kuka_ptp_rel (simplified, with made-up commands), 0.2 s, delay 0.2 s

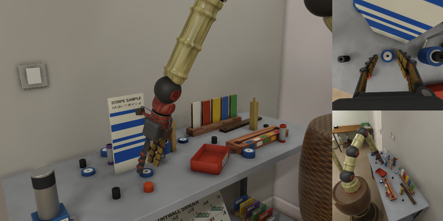R joints -42 41 9 102 -45 12 -111, 553 408 42, 33 9 -94, 27 -96 1, 66. Torso joints 295. Camera -116 905 442, 72 -64 -25, -67 -74 -4

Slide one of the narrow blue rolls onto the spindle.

PTP_REL {A1 0.01, A2 0.27, A3 0.27, A4 -0.38, A5 -0.60, A6 -0.12, A7 0.61}
GRIP(40.6)
